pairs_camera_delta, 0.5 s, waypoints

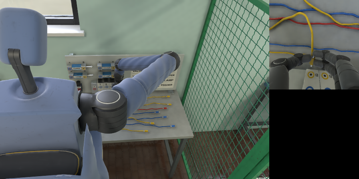R -137 60 1727, -7 64 76, -99 7 -15, 2, tips 0 -19 160, 15 4 161, -15 8 162. Base. Camera 1289, 5 -74 -68

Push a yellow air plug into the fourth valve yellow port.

position x=-5 y=-22 z=+21 rotation rx=+3.0 ry=-0.1 rz=+0.4 grip=-2 thumb thumb_x=+0 thumb_y=+17 thumb_z=-10 index index_x=+0 index_y=-12 index_z=-8 middle middle_x=+0 middle_y=-16 middle_z=-10 | base forward=+0 left=+0 turn_left=+0.0
